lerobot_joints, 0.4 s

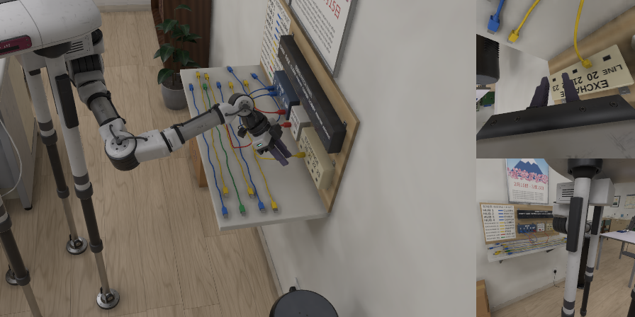R joints 103 77 -75 98 47 -73 46, 627 -566 943, 42 -57 -70, 81 58 1, 27. Torso joints 597. Base. Camera -211 -1331 1988, 47 55 -69, 81 -58 8
{"j1.pos": 102.9, "j2.pos": 77.4, "j3.pos": -75.2, "j4.pos": 97.5, "j5.pos": 47.2, "j6.pos": -73.3, "j7.pos": 46.5, "grip.pos": 24, "t1.pos": 597.1, "forward.pos": 0.0, "left.pos": 0.0, "turn_left.pos": 0.0}

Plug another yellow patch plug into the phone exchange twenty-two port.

{"j1.pos": 100.1, "j2.pos": 76.8, "j3.pos": -76.2, "j4.pos": 96.3, "j5.pos": 38.1, "j6.pos": -83.7, "j7.pos": 62.4, "grip.pos": 24, "t1.pos": 597.6, "forward.pos": 0.0, "left.pos": 0.0, "turn_left.pos": 0.0}
